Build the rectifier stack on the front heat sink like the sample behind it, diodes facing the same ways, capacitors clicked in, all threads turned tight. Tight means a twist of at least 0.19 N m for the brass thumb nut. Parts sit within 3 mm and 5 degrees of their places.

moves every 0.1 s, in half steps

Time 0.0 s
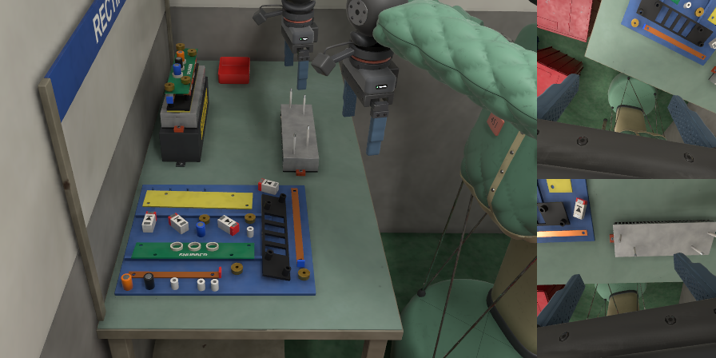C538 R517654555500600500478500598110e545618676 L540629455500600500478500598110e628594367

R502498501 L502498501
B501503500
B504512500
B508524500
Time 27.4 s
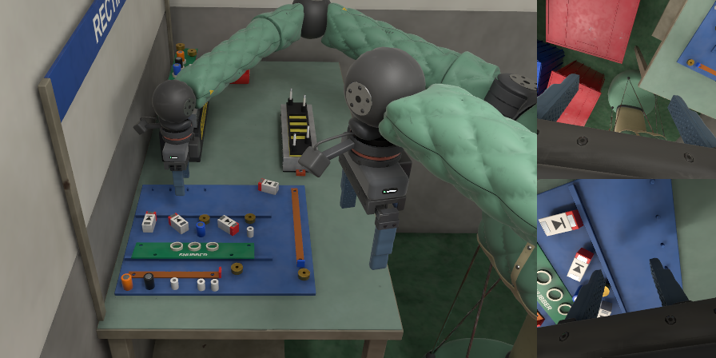C538 R454700509501600500503500600056e531636609 L534629393500600500478500598110e621594304

R423496416
R433504425501502502500
R446508442
R466512466
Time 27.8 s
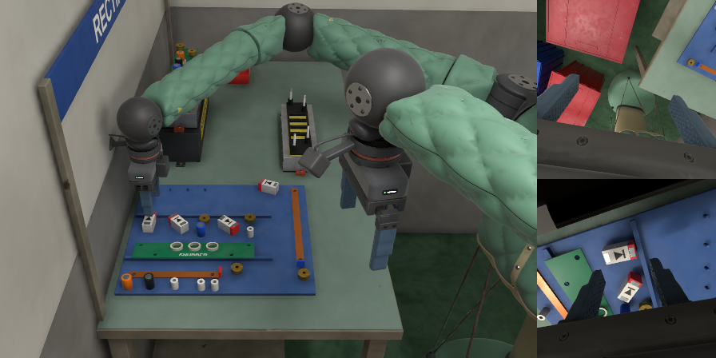C538 R438702491500600501505499600056e520637590 L534629393500600500478500598110e621594304

R484514485
R495508498
hold
hold
hold
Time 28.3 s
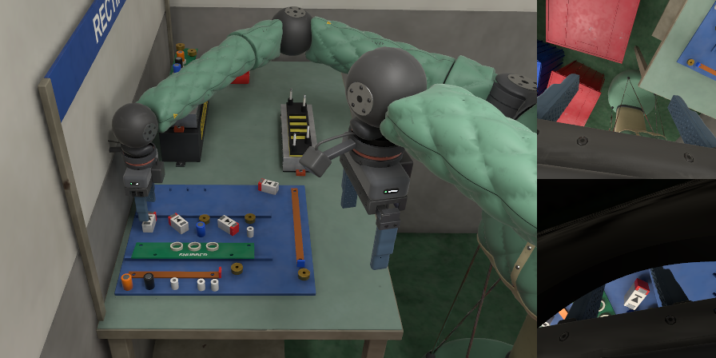C538 R437704490500600500504500600056e518638587 L534629393500600500478500598110e621594304

hold
hold
R501498504
hold
hold
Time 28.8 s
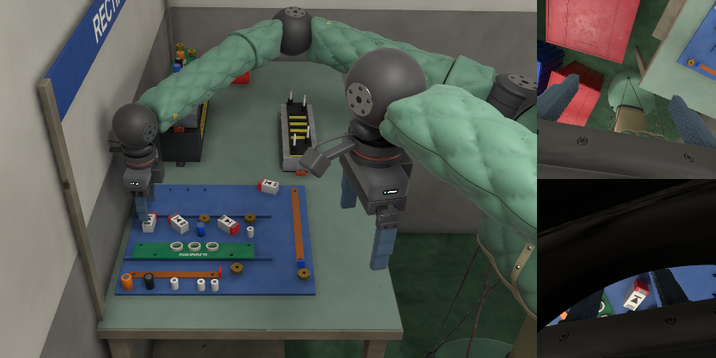C538 R436704491500600500504500600056e518638588 L534629393500600500478500598110e621594304

R503496501
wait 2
R503500501
R503506501
R503516501
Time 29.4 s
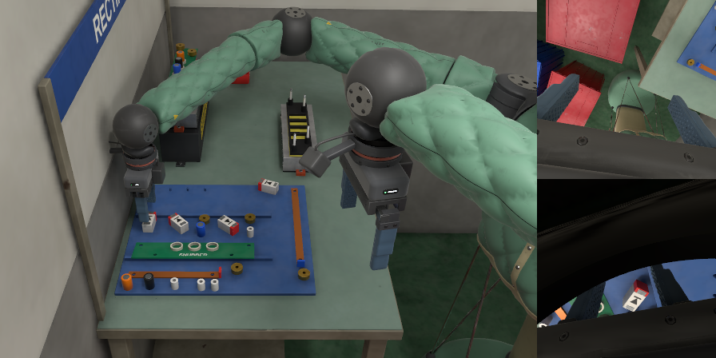C538 R437705491500600500504500600056e518639588 L534629393500600500478500598110e621594304

R503526501
R503532501
R503530501e493516488
R501518502
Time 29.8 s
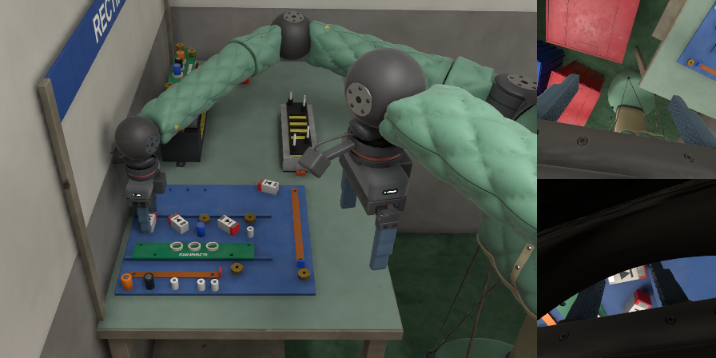C538 R437712491500600500504500600056e518641588 L534629393500600500478500598110e621594304

R500508500498500501500
hold
hold
R503496501500500500460
R503496501500500500460
